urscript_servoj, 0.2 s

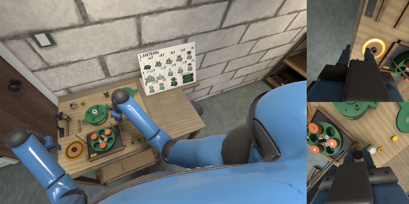R joints -27 16 103 6 -105 -22, 502 25 133, 17 20 -97, 79 -62 1, 32. L joints 25 9 106 0 -110 -20, 460 392 92, 8 4 -100, 9 -100 -3, 45. Torso joints 721. Base. Camera 97 -27 815, 52 -20 -83, -36 -93 0
servoj([-0.4761, 0.2805, 1.7983, 0.1001, -1.8323, -0.3920]) # right
rq_move(168) # right
servoj([0.4362, 0.1622, 1.8475, 0.0012, -1.9176, -0.3420]) # left
rq_move(133) # left
set_torso([0.721])
set_base([0.000, 0.000, 0.0000])

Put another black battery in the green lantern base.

servoj([-0.5406, 0.4015, 1.6225, 0.1064, -1.7749, -0.4813]) # right
rq_move(182) # right
servoj([0.4379, 0.1612, 1.8490, 0.0022, -1.9180, -0.3433]) # left
set_base([0.000, 0.000, 0.0001])
